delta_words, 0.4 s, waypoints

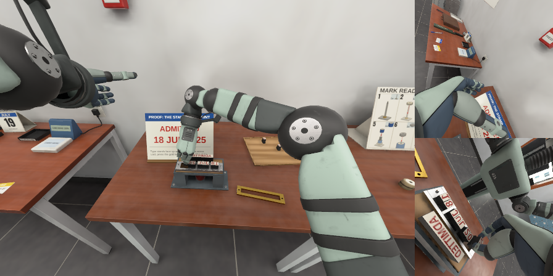R -71 341 325, -26 96 12, -5 11 -99, 5, tips 13 27 104, 13 50 105, 5 38 53, -8 36 47. L -200 95 320, 38 21 90, 87 -43 -26, 81, tips 13 10 103, 18 -89 104, 3 -89 105, -11 -90 102. Base. Camera 475, 0 61 79, 100 0 0

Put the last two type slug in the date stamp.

R down 10 near 1 tipaway 1 close 5t501510497i502490497m500499501r500500500 L right 0 tipaway 0
